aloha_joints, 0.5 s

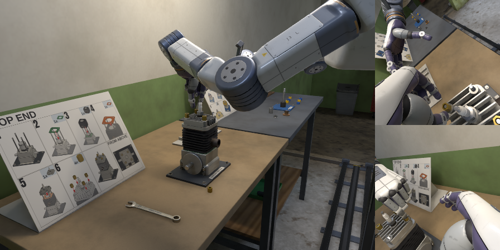R joints 8 52 -23 112 85 -37 29, 490 -161 252, -8 82 -57, 100 9 0, 96, tips 15 -20 119, 21 114 120, 4 115 121, -13 115 117, -28 112 97. L joints 52 13 -50 78 78 -88 -61, 523 -20 232, 1 0 -100, 34 94 0, 12, tips 15 -27 125, 15 -66 126, 7 -43 75, -10 -40 66, -21 -39 60. Torso joints 901. Base. Camera 269 975 469, 26 -92 -29, -96 -28 0
[0.904, 0.223, -0.869, 1.362, 1.369, -1.529, -1.058, 0.13, 0.015, -0.027, 0.125, 0.015, -0.066, 0.126, 0.007, -0.043, 0.075, -0.010, -0.040, 0.066, -0.021, -0.039, 0.060, 0.143, 0.913, -0.397, 1.948, 1.477, -0.649, 0.510, 1.00, 0.015, -0.020, 0.119, 0.021, 0.114, 0.120, 0.004, 0.115, 0.121, -0.013, 0.115, 0.117, -0.028, 0.112, 0.097, 0.901, 0.000, 0.000, 0.000]

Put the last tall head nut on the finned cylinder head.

[0.899, 0.390, -0.762, 1.648, 1.452, -1.635, -0.849, 0.13, 0.015, -0.027, 0.125, 0.015, -0.066, 0.126, 0.006, -0.043, 0.075, -0.010, -0.040, 0.066, -0.021, -0.039, 0.060, 0.144, 0.913, -0.399, 1.950, 1.472, -0.649, 0.515, 1.00, 0.016, -0.021, 0.119, 0.021, 0.114, 0.119, 0.004, 0.115, 0.121, -0.013, 0.115, 0.117, -0.028, 0.112, 0.097, 0.901, 0.000, 0.000, 0.000]
